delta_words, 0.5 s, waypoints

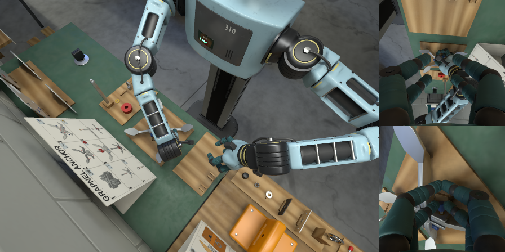R -60 815 282, -5 87 50, 5 50 -86, 0, tips 19 -5 129, 19 5 130, -19 10 131, -19 -11 131. L 112 605 156, -38 89 27, -58 0 -81, 30, tips 18 23 131, 19 -23 131, -19 -24 131, -19 23 131. Base. Camera 843, 3 92 38, 100 -3 0

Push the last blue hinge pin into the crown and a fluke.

R left 12 tipaway 0t500519488i500470478m500467478r500534478 L right 0 tipnear 1 cw 1 open 1i500500500m500500500r500500500 B500500500
